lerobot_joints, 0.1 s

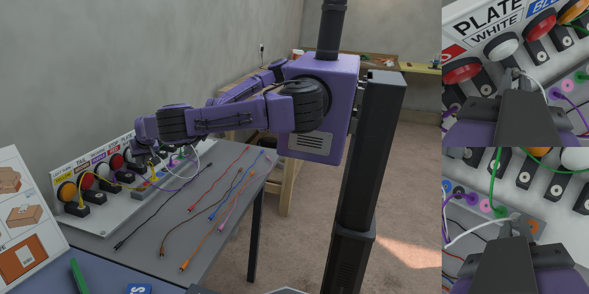R joints 78 51 75 103 -111 -46 46, 558 -154 62, 44 30 -85, 55 -83 0, 19. L joints 79 21 76 68 -88 -44 23, 659 36 65, 41 -35 -84, -66 -75 0, 18. Torso joints 804. Base. Camera -29 1000 634, 33 -86 -40, -93 -37 4
{"right_j1.pos": 77.9, "right_j2.pos": 51.3, "right_j3.pos": 75.0, "right_j4.pos": 103.4, "right_j5.pos": -110.6, "right_j6.pos": -45.8, "right_j7.pos": 45.7, "right_grip.pos": 21, "left_j1.pos": 79.1, "left_j2.pos": 21.2, "left_j3.pos": 76.1, "left_j4.pos": 68.0, "left_j5.pos": -88.5, "left_j6.pos": -43.6, "left_j7.pos": 22.8, "left_grip.pos": 19, "t1.pos": 804.0, "forward.pos": 0.0, "left.pos": 0.0, "turn_left.pos": 0.0}

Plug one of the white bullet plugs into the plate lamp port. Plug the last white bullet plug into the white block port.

{"right_j1.pos": 77.8, "right_j2.pos": 51.3, "right_j3.pos": 75.0, "right_j4.pos": 103.4, "right_j5.pos": -111.0, "right_j6.pos": -45.7, "right_j7.pos": 45.8, "right_grip.pos": 26, "left_j1.pos": 78.8, "left_j2.pos": 21.4, "left_j3.pos": 76.1, "left_j4.pos": 67.9, "left_j5.pos": -88.6, "left_j6.pos": -43.1, "left_j7.pos": 22.4, "left_grip.pos": 19, "t1.pos": 804.5, "forward.pos": 0.0, "left.pos": 0.0, "turn_left.pos": 0.0}
